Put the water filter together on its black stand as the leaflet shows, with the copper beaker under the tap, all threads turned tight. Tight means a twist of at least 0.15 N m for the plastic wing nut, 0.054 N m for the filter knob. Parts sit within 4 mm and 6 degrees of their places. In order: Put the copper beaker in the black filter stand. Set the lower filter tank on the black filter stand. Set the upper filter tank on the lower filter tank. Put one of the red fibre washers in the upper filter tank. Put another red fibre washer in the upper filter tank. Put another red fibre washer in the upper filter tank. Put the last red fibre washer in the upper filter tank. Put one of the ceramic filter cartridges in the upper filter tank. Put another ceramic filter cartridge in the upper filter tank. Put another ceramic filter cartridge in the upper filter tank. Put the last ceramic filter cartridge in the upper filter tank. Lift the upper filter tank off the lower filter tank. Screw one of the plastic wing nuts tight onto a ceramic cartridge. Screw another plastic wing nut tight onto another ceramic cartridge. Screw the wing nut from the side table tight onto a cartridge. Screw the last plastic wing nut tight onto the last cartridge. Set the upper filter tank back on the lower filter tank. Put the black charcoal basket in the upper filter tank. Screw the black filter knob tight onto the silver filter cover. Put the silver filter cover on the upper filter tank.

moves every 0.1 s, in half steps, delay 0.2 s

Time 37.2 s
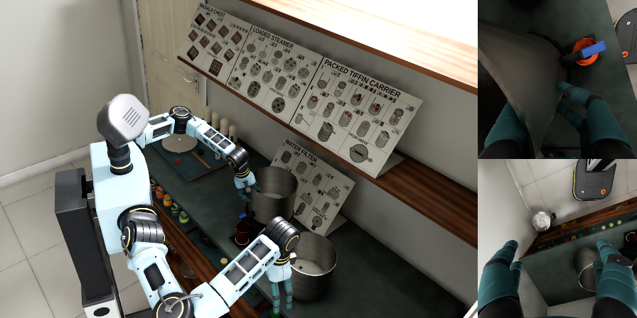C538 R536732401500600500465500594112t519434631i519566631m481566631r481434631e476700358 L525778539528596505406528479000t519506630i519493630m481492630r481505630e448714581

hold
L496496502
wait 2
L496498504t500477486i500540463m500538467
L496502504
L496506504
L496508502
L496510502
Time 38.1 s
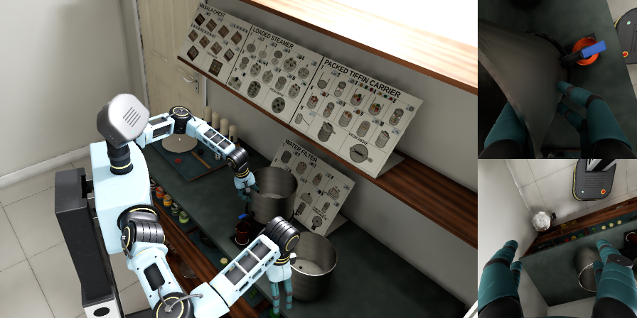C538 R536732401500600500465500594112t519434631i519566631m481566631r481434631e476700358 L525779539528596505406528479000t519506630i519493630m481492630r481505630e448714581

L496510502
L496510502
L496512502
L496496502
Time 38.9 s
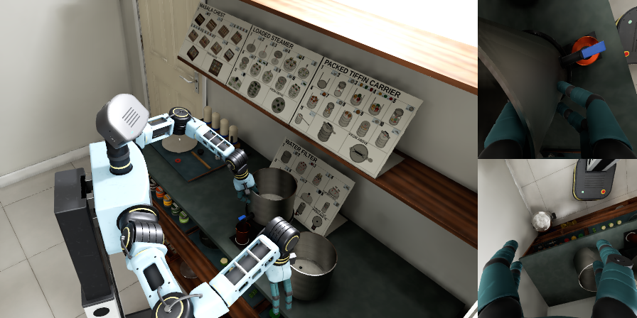C538 R536732401500600500465500594112t519434631i519566631m481566631r481434631e476700358 L525781540528596505406528480000t519506630i519493630m481492630r481505630e448715581

hold
L496492500
L498488502
L498486502
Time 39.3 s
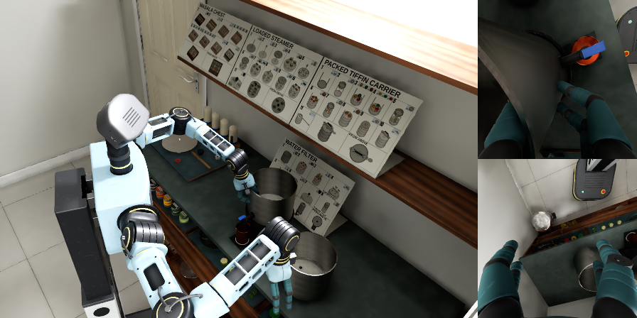C538 R536732401500600500465500594112t519434631i519566631m481566631r481434631e476700358 L525781540528596505406528480000t519506630i519493630m481492630r481505630e448715581

L498486502
L496488500
hold
hold
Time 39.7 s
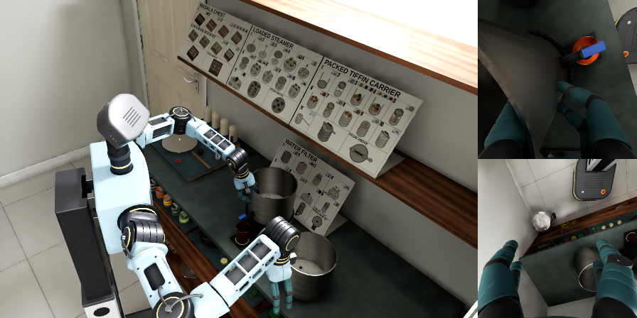C538 R536732401500600500465500594112t519434631i519566631m481566631r481434631e476700358 L525780540528596505406528479000t519506630i519493630m481492630r481505630e448715581

hold
L498494502498500496500
L498492502
L496492502498500498500
L496492502498500498500
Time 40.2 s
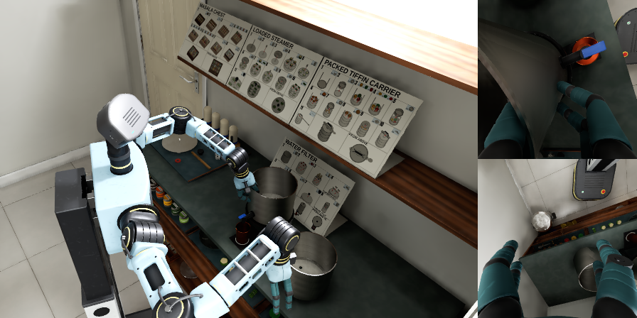C538 R536732401500600500465500594112t519434631i519566631m481566631r481434631e476700358 L525779540528596504406528479000t519506630i519493630m481492630r481505630e448714581

L496492502
hold
hold
hold
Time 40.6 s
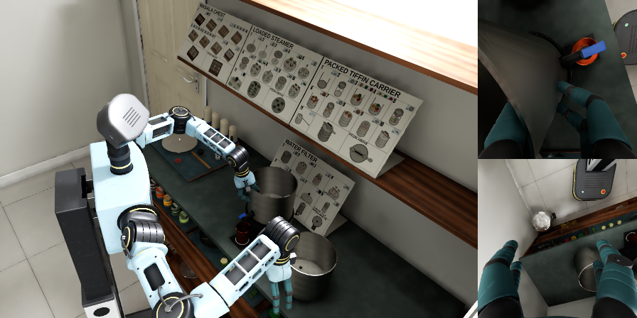C538 R536732401500600500465500594112t519434631i519566631m481566631r481434631e476700358 L525779540527596503406527479000t519506630i519493630m481492630r481505630e447714581

hold
L498498500
L498502498t499477487i500540462m500538466r500464470
L498506498
L496508500
L496508500
L496510500
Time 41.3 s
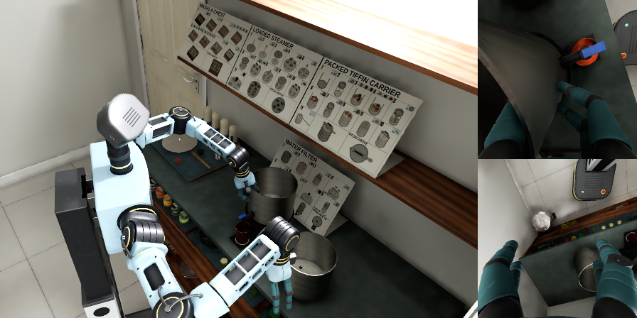C538 R536732401500600500465500594112t519434631i519566631m481566631r481434631e476700358 L525779539527596503406527479000t518506630i519493630m481492629r481505630e448715581

L496510500
L496510502
L496494502
hold
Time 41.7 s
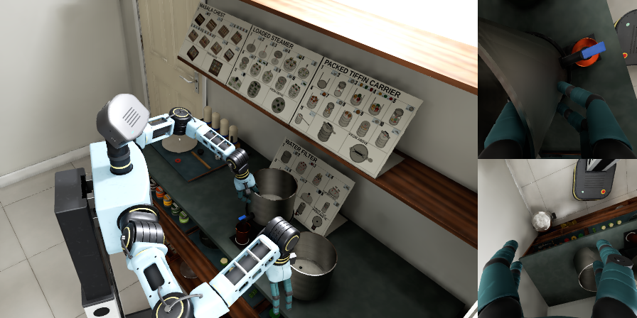C538 R536732401500600500465500594112t519434631i519566631m481566631r481434631e476700358 L525781539527596504406528479000t518506630i519493630m481492629r481505630e448715581

hold
hold
hold
hold
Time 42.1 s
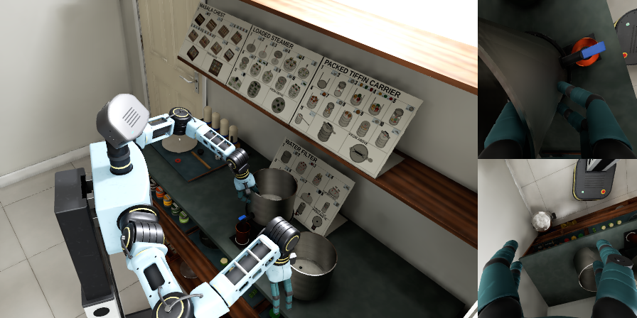C538 R536732401500600500465500594112t519434631i519566631m481566631r481434631e476700358 L525781539527596504406527479000t518506630i519493630m481492629r481505630e448715581

L496500502498500500500t500488494i500524484m500522486r500479487
L498500502t500501500i500501500m500499500r500499500
Lt500502500i500498500m500498500r500502500
Lt500504500i500496500m500496500r500504500
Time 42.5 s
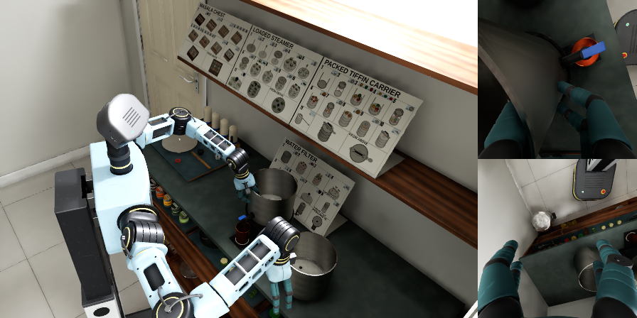C538 R536732401500600500465500594112t519434631i519566631m481566631r481434631e476700358 L525781539527596503406527479000t518506630i519493630m481492629r481505630e448715581

Lt500511500i500490499m500490500r500512500
Lt500516500i500485499m500484500r500518500
Lt500512501i500488501m500483501r500514501
Li500493501m500491501
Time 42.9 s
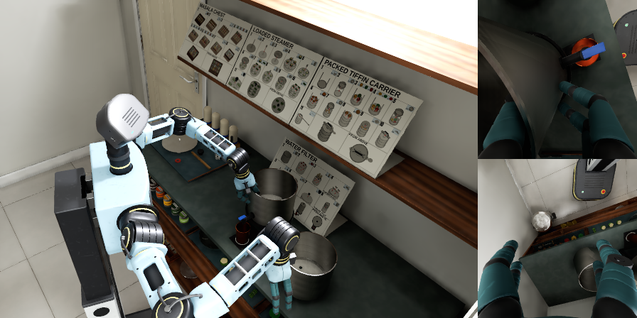C538 R536732401500600500465500594112t519434631i519566631m481566631r481434631e476700358 L525781539527596503406527479007t518511630i519488630m481487630r481510630e448715581

Li500498501m500500501r500502501
Lm500504500
Lm500504500
hold
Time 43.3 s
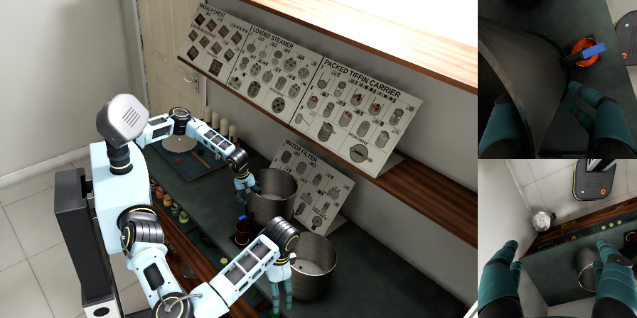C538 R536732401500600500465500594112t519434631i519566631m481566631r481434631e476700358 L525781539527596503406527479030t518523631i519477631m481473631r481523631e448715581

hold
L496484502
L496468500
L496442500
L496420500500498500500
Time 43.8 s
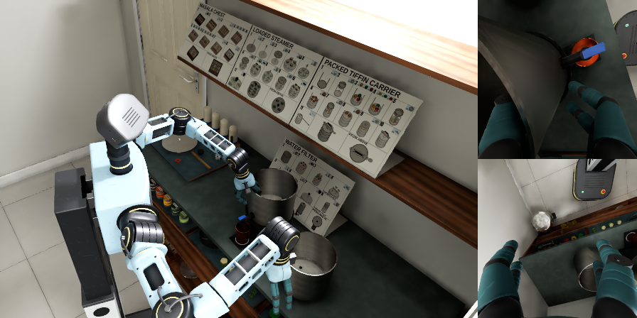C538 R536732401500600500465500594112t519434631i519566631m481566631r481434631e476700358 L525781539527596503406527479030t518524631i519477631m481477631r481523632e448715581

L496398502500494500500
L492390504502486502500
L486400508502468502500
L478422511502448504500
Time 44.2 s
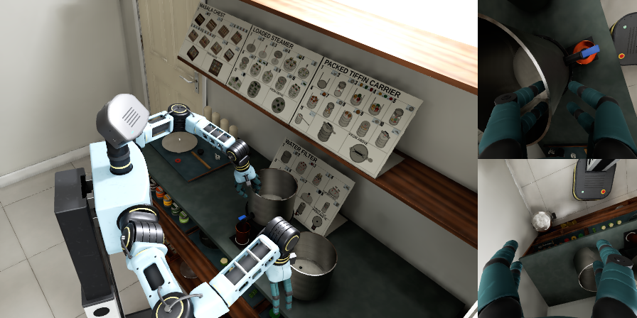C538 R536732401500600500465500594112t519434631i519566631m481566631r481434631e476700358 L525769539527596503406527478030t518524631i519477631m481477631r481523632e447710582

L470452517502426506500
L465472521502412508500
L463484523502406508500
L463488523502406508500
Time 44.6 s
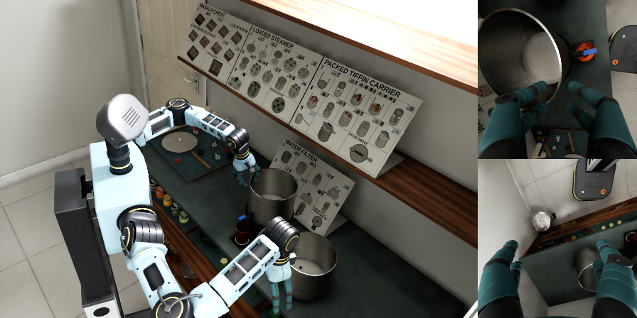C538 R536732401500600500465500594112t519434631i519566631m481566631r481434631e476700358 L522754541524597510415526455030t518524631i519477631m481477631r481523632e448704582

L461488523500404510500
L461488523500402510500
L461488525498398508500
L461490527498398508500e498484500
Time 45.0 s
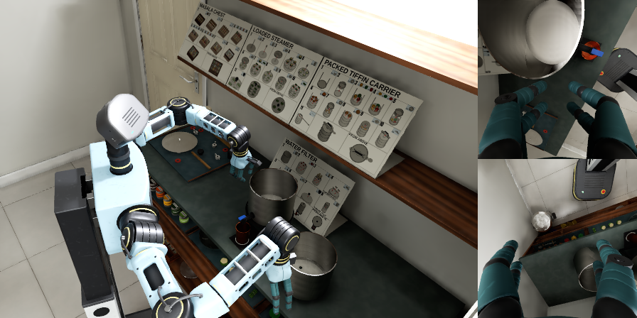C538 R536732401500600500465500594112t519434631i519566631m481566631r481434631e476700358 L516752545510597520450523417030t518524631i519477631m481477631r481523632e449703580

L461490527496402508500e490476506
L461488527494404506500
L461488527494404506500
L459488527492402504500
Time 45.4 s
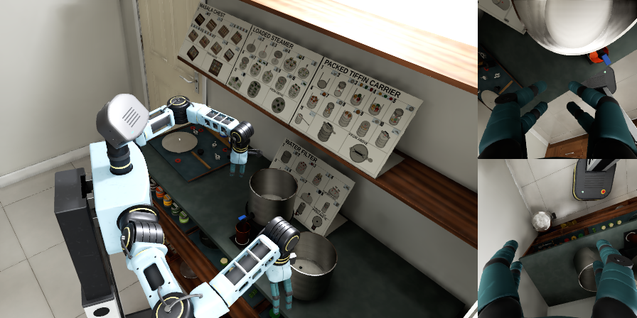C538 R536732401500600500465500594112t519434631i519566631m481566631r481434631e476700358 L509750549493598519504520402030t518524631i519477631m481477631r481523632e449701580

L459490527492400504500
L457488527492400502500
L457488529492398502500
L457488529492400500500
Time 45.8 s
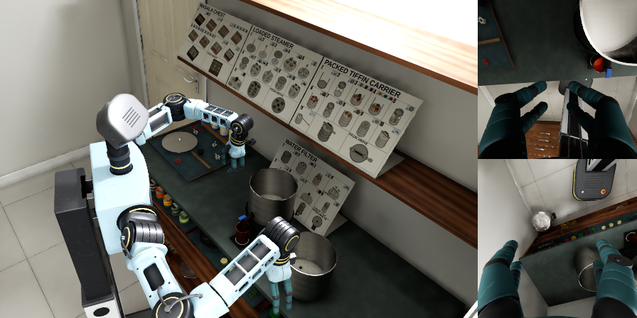C538 R536732401500600500465500594112t519434631i519566631m481566631r481434631e476700358 L503748553483598507556516419030t518524631i519477631m481477631r481523632e444700584

L459488527492402498500
L459490525492404498500e429498534
L459490525492404496500
L457488527492402496500
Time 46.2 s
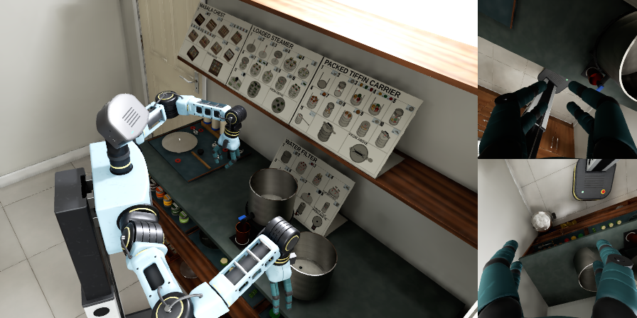C538 R536732401500600500465500594112t519434631i519566631m481566631r481434631e476700358 L496747557483598492592513463030t518524631i519477631m481477631r481523632e435701590

L455488527492400494500
L455488525494400494500
L457490525496402492500
L459490523496404492500
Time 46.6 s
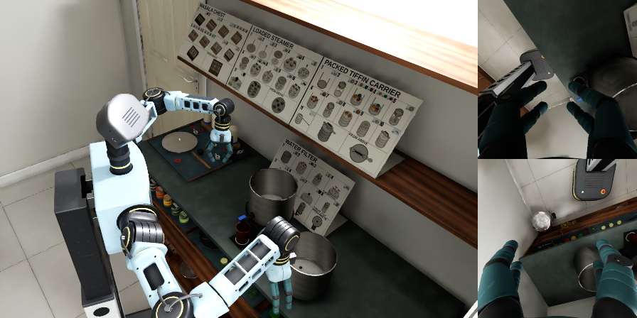C538 R536732401500600500465500594112t519434631i519566631m481566631r481434631e476700358 L490745561494598481598509518030t518524631i519477631m481477631r481523632e421701595

L459488523498404492500
L457488521498402492500
L455488523500400492500
L455490521500400492500
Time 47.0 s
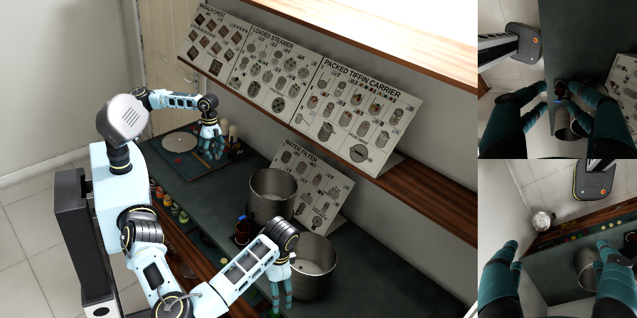C538 R536732402500600500465500594112t519434631i519566631m481566631r481434631e477700358 L483743565511597480573506569030t518524631i519477631m481477631r481523632e405703598

L457490521502400492500
L457490521504400492500
L463490519504410494500
L468490515504422496500
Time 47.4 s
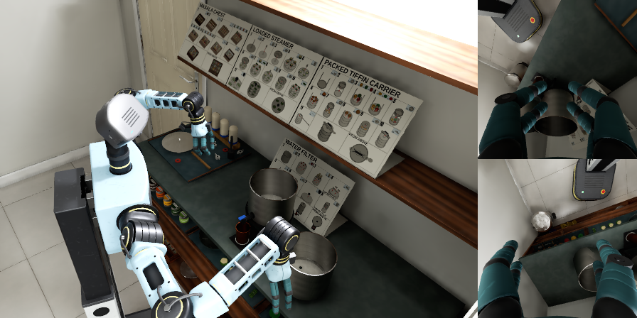C538 R536732402500600500465500594112t519434631i519566631m481566631r481434631e477700358 L476741569525597492523503597030t518524631i519477631m481477631r481523632e392705597

L476494511502440498500
L482494509502458498500
L490498506502476498500
hold
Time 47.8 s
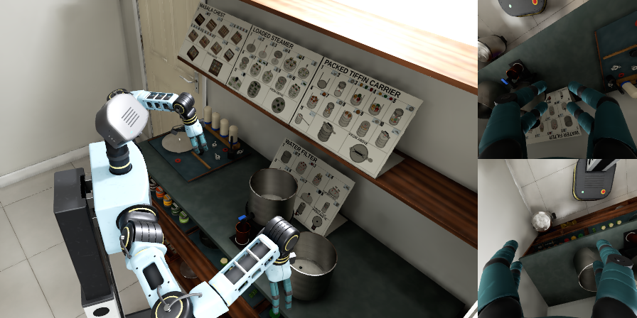C538 R536732401500600500465500594112t519434631i519566631m481566631r481434631e477700358 L471740572528596507475500597030t518524631i519477631m481477631r481523632e386705596

hold
hold
hold
hold
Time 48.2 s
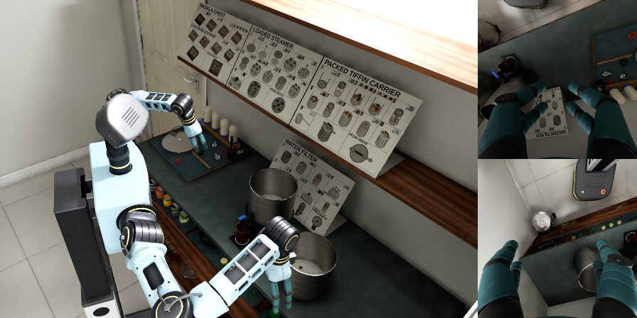C538 R536732402500600500465500594112t519434631i519566631m481566631r481434631e477700358 L470740573528595511465499594030t518524631i519477631m481477631r481523632e386705596

hold
L498500498
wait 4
R502498500498500498500
R512496498492498496500
R528494499486494494500
R546492505476488489500e531462525
R564492518470482485500e545458537
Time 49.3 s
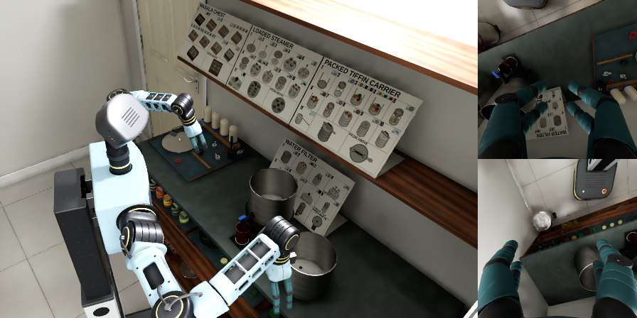C538 R536732401501600499465501594112t519434631i519566631m481566631r481434631e477699359 L470740573528595511465499594030t518524631i519477631m481477631r481523632e386705596

R581498538465472481500e564458556
R594508567465464481500e578462574
R599524603467452481500e591480593
R594548641470444485500e599504609
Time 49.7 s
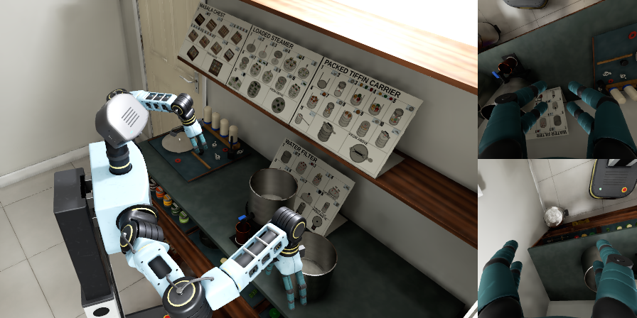C538 R546731403508598484457518589112t519434631i519566631m481566631r481434631e484692364 L470740573528595511465499594030t518524631i519477631m481477631r481523632e386705596

R579576672476436489500e601536621
R556602698486434494500e592558629
R528624711496434498500e576582626
R500634710504438504500e557598620
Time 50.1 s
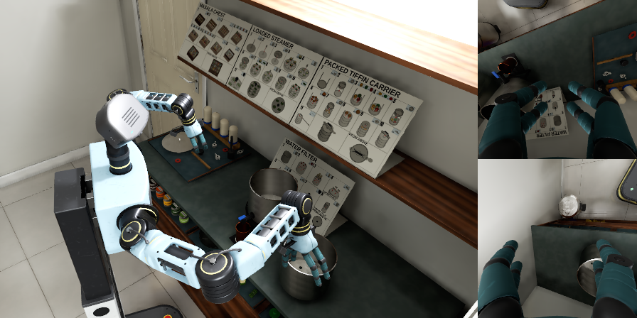C538 R563737423523593470436537567112t519434631i519566631m481566631r481434631e500691382 L470740573528595511465499594030t518524631i519477631m481477631r481523632e386705596

R474636695510444508500e539608609 Le500500500
R457628671514454510500e521606597
R450610641516464510500e506596574
R453584605514474510500e498574556
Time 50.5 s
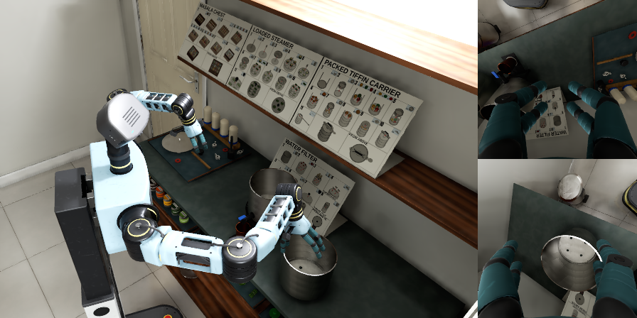C538 R566759458530593479416536540112t519434631i519566631m481566631r481434631e511705403 L470740573528595511465499594030t518524631i519477631m481477631r481523632e386705596

R464556567512482506500e497550536
R479530533508490504500e497526518
R490512512e498514506
hold
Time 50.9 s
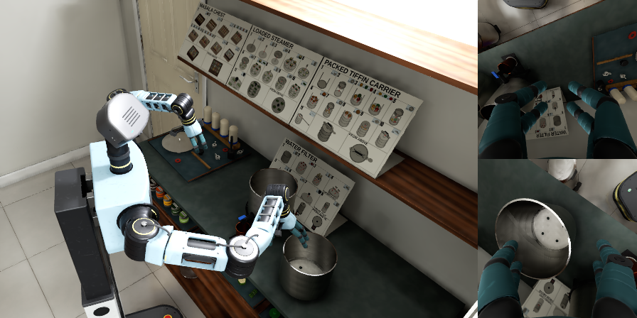C538 R559775479527596490408529526112t519434631i519566631m481566631r481434631e512718414 L470740573528595511465500594030t518524631i519477631m481477631r481523632e386705596

hold
hold
hold
hold
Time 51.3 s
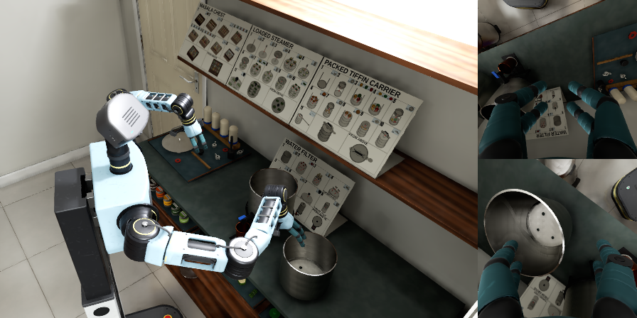C538 R558776481526596493407527525112t519434631i519566631m481566631r481434631e512720415 L470740573528595511465500594030t518524631i519477631m481477631r481523632e386705596

R496498496
R496498494
hold
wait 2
R498510498t500503500i500497500m500497500r500503500
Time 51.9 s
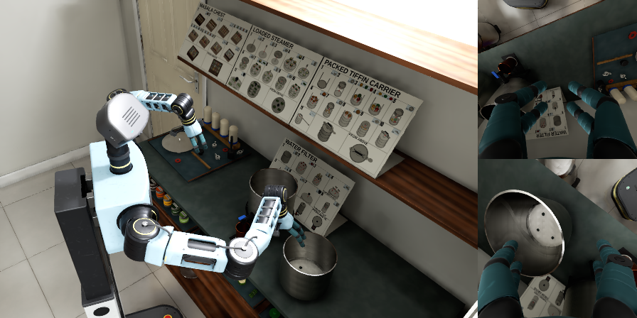C538 R557776481526596493407527525112t519434631i519566631m481566631r481434631e512720414 L470740573528595511465500594030t518524631i519477631m481477631r481523632e386705596

R500526498t500512500i500488500m500488500r500512500
R500548500
R500566500t500511500i500489500m500489500r500511500
R500578500t500511499i500490499m500490499r500510499
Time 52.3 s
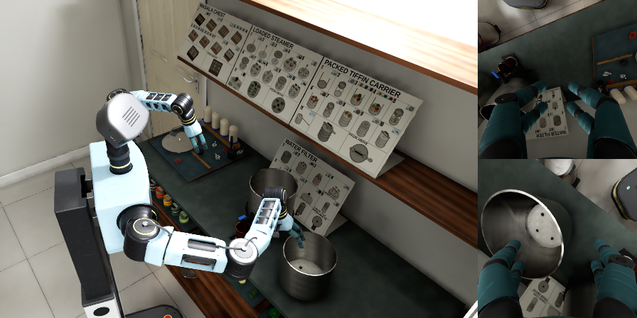C538 R557779481526596493407527525102t519441632i519560632m481559632r481440632e512721414 L470740573528595511465500594030t518524631i519477631m481477631r481523632e386705596

R498582498t500511500i500489500m500489500r500511500
R498582496t500511500i500489500m500489500r500511500
R498576496t500512500i500488500m500488500r500512500
R498562498t500512500i500489500m500489500r500511500
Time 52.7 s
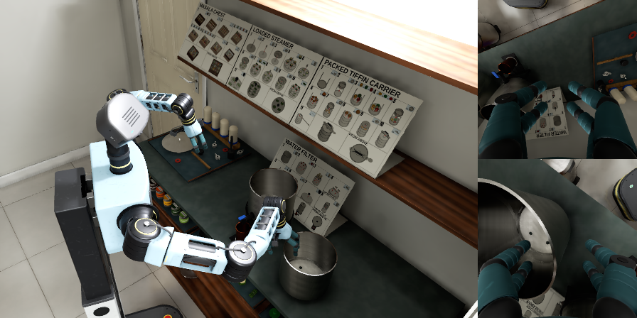C538 R558792481526596492407527525076t519455631i519547631m481547631r481453631e510726416 L470740573528595511465500594030t518524631i519477631m481477631r481523632e386705596

R498542498t500512500i500489500m500489500r500511500
R498520498t500512500i500488500m500488500r500512500
Rt500505500i500488500m500488500r500512500
Rt500505500i500495500m500495500r500505500
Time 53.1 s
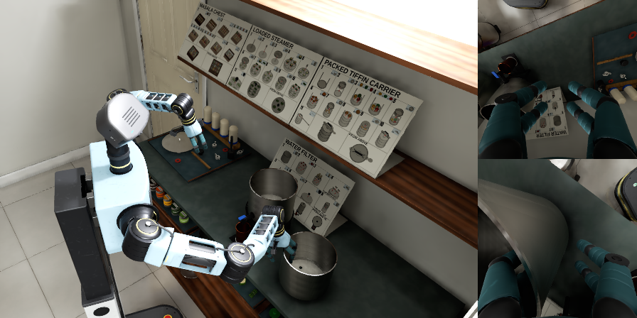C538 R558802481526596493407527525049t519469631i519535631m481535631r481465631e509730418 L470740573528595511465500594030t518524631i519477631m481477631r481523632e386705596

Rt500501500i500498500m500498500r500502500
Rt500509498i500490497m500490497r500510497
Rt500501499i500498499m500498499r500502499
Rt500509497i500486496m500486496r500514496
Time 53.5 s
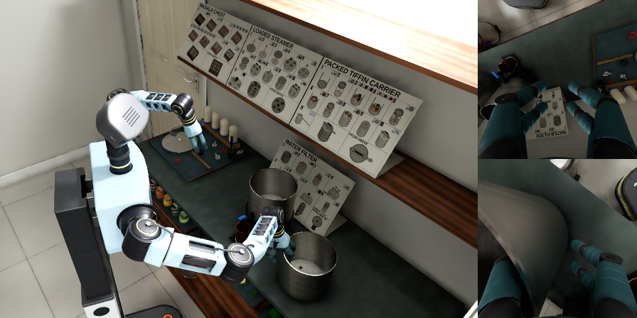C538 R558803481526596493407527525036t519475631i519527631m481527631r481473631e509731418 L470740573528595511465500594030t518524631i519477631m481477631r481523632e386705596

Rt500503501i500497501m500497501r500503501
Rt500502501
Rt500501502i500499502m500499502r500501502
Rt500503501i500497501m500497501r500503501
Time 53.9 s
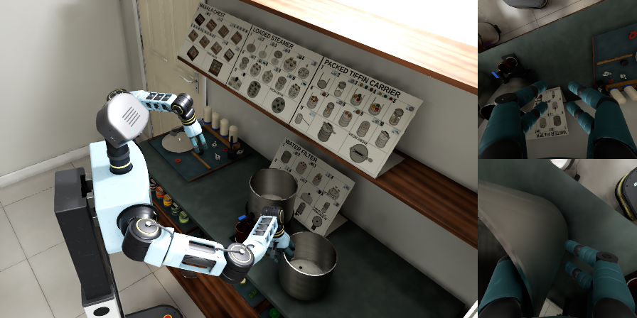C538 R558803481526596493407527525020t519482630i519518630m481518630r481482630e509731418 L470740573528595511465500594030t518524631i519477631m481477631r481523632e386705596

Rt500504500i500496500m500496500r500504500
Rt500505500i500495500m500495500r500505500
Rt500505500i500495500m500495500r500505500
Rt500505500i500495500m500495500r500505500
Rt500505500i500495500m500495500r500505500
